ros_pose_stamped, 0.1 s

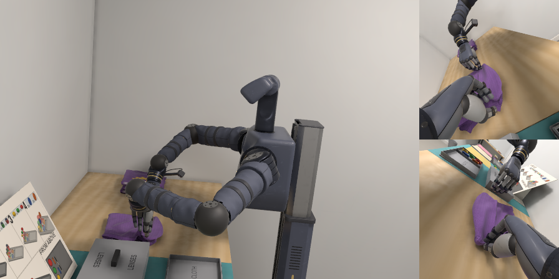R 450 -29 826, 1 7 -100, 20 98 7, 0, tips 12 39 125, 18 52 126, 4 51 126, -13 47 121, -27 49 109. L 426 197 862, -8 -7 -99, -4 100 -7, 16, tips 15 -31 124, 21 -62 125, 4 -62 125, -12 -63 122, -27 -65 109. Base. Camera 228 1734 1536, 1 -98 -21, -100 -3 9
right_pose: {position: {x: 0.4496, y: -0.0293, z: 0.8260}, orientation: {x: 0.099, y: 0.995, z: 0.035, w: 0.000}}
right_gripper: {position: 0.0000}
right_thumb: {thumb_x: 0.0121, thumb_y: 0.0389, thumb_z: 0.1249}
right_index: {index_x: 0.0179, index_y: 0.0515, index_z: 0.1258}
right_middle: {middle_x: 0.0044, middle_y: 0.0509, middle_z: 0.1262}
right_ring: {ring_x: -0.0129, ring_y: 0.0469, ring_z: 0.1215}
right_little: {little_x: -0.0272, little_y: 0.0487, little_z: 0.1088}
left_pose: {position: {x: 0.4264, y: 0.1969, z: 0.8623}, orientation: {x: 0.018, y: -0.998, z: 0.037, w: 0.041}}
left_gripper: {position: 0.0158}
left_thumb: {thumb_x: 0.0149, thumb_y: -0.0313, thumb_z: 0.1245}
left_index: {index_x: 0.0210, index_y: -0.0621, index_z: 0.1250}
left_middle: {middle_x: 0.0041, middle_y: -0.0622, middle_z: 0.1254}
left_ring: {ring_x: -0.0123, ring_y: -0.0628, ring_z: 0.1220}
left_little: {little_x: -0.0273, little_y: -0.0649, little_z: 0.1090}
base: {forward: 0.0000, left: 0.0000, turn_left: 0.000}

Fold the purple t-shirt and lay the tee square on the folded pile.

right_pose: {position: {x: 0.4497, y: -0.0298, z: 0.8256}, orientation: {x: 0.098, y: 0.995, z: 0.035, w: 0.000}}
right_thumb: {thumb_x: 0.0176, thumb_y: 0.0627, thumb_z: 0.1153}
right_index: {index_x: 0.0193, index_y: 0.0373, index_z: 0.1199}
right_middle: {middle_x: 0.0041, middle_y: 0.0443, middle_z: 0.1223}
right_ring: {ring_x: -0.0128, ring_y: 0.0477, ring_z: 0.1220}
right_little: {little_x: -0.0271, little_y: 0.0486, little_z: 0.1087}
left_pose: {position: {x: 0.4387, y: 0.1865, z: 0.8861}, orientation: {x: 0.018, y: -0.999, z: 0.027, w: 0.032}}
left_gripper: {position: 0.0161}
left_thumb: {thumb_x: 0.0145, thumb_y: -0.0316, thumb_z: 0.1241}
left_index: {index_x: 0.0210, index_y: -0.0622, index_z: 0.1250}
left_middle: {middle_x: 0.0041, middle_y: -0.0624, middle_z: 0.1249}
left_ring: {ring_x: -0.0123, ring_y: -0.0627, ring_z: 0.1219}
left_little: {little_x: -0.0272, little_y: -0.0649, little_z: 0.1090}
base: {forward: 0.0002, left: 0.0000, turn_left: 0.000}
